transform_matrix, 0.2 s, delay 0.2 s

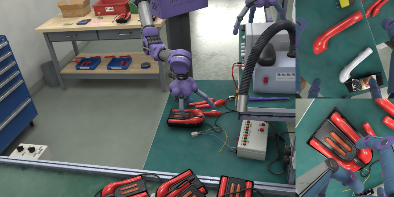R 674 -365 94, -2 2 -100, 65 76 0, 86, tips 0 34 122, 47 -1 179, 0 140 161, -41 0 179. L 738 14 423, 0 0 -100, -36 -93 0, 195, tips 0 110 179, 110 0 179, 0 -110 179, -110 0 179. Camera 1725 -931 926, -80 29 -53, 41 90 -13
right matrix: -0.757 0.653 -0.022 0.674 0.653 0.757 0.022 -0.365 0.031 0.003 -1.000 0.094; gripper: 0.086; thumb: 0.000 0.034 0.122; index: 0.047 -0.001 0.179; middle: 0.000 0.140 0.161; ring: -0.041 0.000 0.179
left matrix: 0.933 -0.360 0.000 0.738 -0.360 -0.933 0.000 0.014 -0.001 0.000 -1.000 0.423; gripper: 0.195; thumb: 0.000 0.110 0.179; index: 0.110 0.000 0.179; middle: 0.000 -0.110 0.179; ring: -0.110 0.000 0.179

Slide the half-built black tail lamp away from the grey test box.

right matrix: -0.757 0.653 0.000 0.716 0.653 0.757 0.005 -0.318 0.003 0.004 -1.000 0.097
left matrix: 0.933 -0.360 -0.001 0.738 -0.360 -0.933 0.000 0.014 -0.001 0.000 -1.000 0.423
